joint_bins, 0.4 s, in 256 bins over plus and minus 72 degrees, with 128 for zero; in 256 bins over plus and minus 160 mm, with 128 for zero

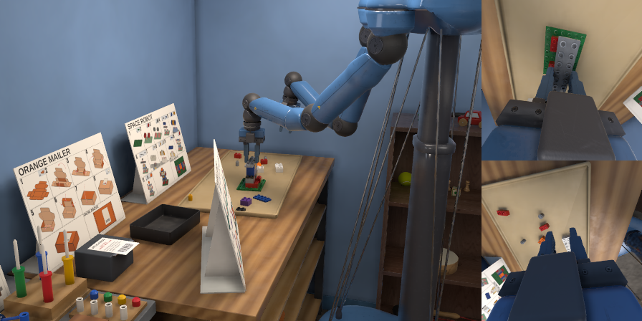R joints 40 12 112 0 -114 53, 414 -491 166, 13 -10 -99, -99 3 -13, 30. L joints -41 40 58 0 -98 128, 520 -162 117, 0 0 -100, 100 -4 0, 31. Torso joints 746. Base. Camera 251 1839 706, 15 -95 -28, -99 -16 0

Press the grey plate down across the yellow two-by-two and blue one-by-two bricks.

128 128 128 128 128 128 80 128 129 125 128 130 129 1 128 128 128 128
